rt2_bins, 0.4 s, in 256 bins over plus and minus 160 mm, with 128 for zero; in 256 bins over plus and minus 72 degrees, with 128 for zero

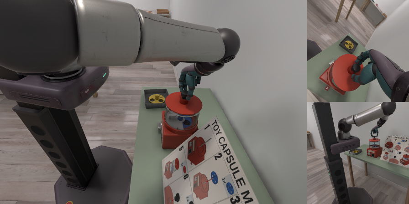R 482 93 980, 1 0 -100, -36 93 -1, 41, tips 15 19 124, 23 74 125, 7 75 126, -10 41 65, -22 40 59. Base. Camera 454 -388 1293, -15 77 -61, 98 22 3

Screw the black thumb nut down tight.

0 128 129 127 128 128 213 147 128 128 128 128 128 128 128 128 128 128 127 128 128 127 128 128 128 128
